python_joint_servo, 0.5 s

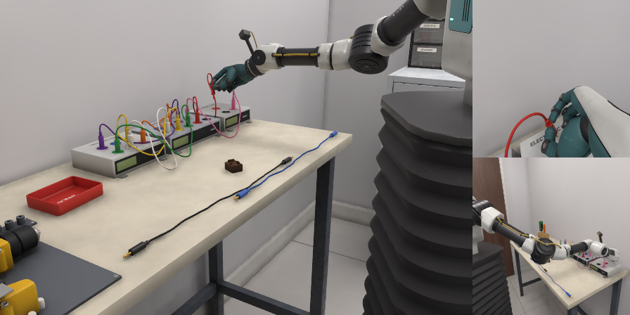R joints 18 54 57 56 -26 59, 524 -707 104, 74 27 -61, 34 -94 0, 1, tips 17 35 106, 20 56 108, 6 46 61, -10 44 55, -22 43 50. Torso joints 362. Base. Camera 376 741 390, 5 -94 -33, -100 -5 -1
arm.servo_j([0.321, 0.948, 0.998, 0.972, -0.449, 1.038])
arm.gripper.move(0.001)
arm.move_thumb(0.017, 0.035, 0.106)
arm.move_index(0.020, 0.056, 0.108)
arm.move_middle(0.006, 0.046, 0.061)
arm.move_ring(-0.010, 0.044, 0.055)
arm.move_little(-0.022, 0.043, 0.050)
torso.move(0.362)
base.move(0.000, 0.000, 0.000)

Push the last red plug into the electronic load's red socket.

arm.servo_j([0.312, 0.945, 1.002, 0.969, -0.442, 1.045])
arm.gripper.move(0.000)
arm.move_thumb(0.019, 0.044, 0.102)
arm.move_index(0.020, 0.047, 0.103)
arm.move_middle(0.006, 0.046, 0.063)
arm.move_ring(-0.011, 0.043, 0.056)
